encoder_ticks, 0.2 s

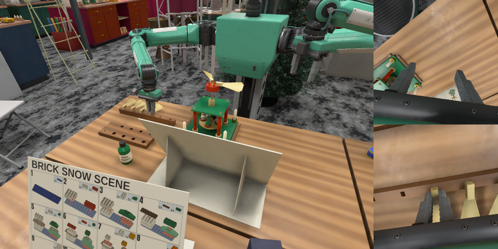R joints 86 59 -98 109 -99 77 43, 556 -316 45, 6 0 -100, 13 -99 1, 12. L joints 123 68 -95 126 115 -103 23, 412 310 312, 0 0 -100, 61 80 0, 70. Torso joints 520. Base. Camera 1243 337 606, -69 -44 -57, -52 85 -3
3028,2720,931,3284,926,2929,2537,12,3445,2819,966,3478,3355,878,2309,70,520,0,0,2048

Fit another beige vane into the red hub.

3029,2720,932,3283,928,2930,2537,0,3445,2819,966,3478,3355,878,2309,70,520,0,0,2048
